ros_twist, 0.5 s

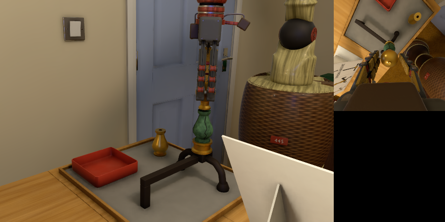R 581 -169 263, 0 0 -100, -94 -33 0, 62. Camera 1298 69 428, -86 -42 -29, -44 90 3

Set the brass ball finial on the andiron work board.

twist: {linear: {x: 0.000, y: 0.000, z: 0.000}, angular: {x: 0.00, y: -0.01, z: -1.94}}
gripper: {position: 0.062}
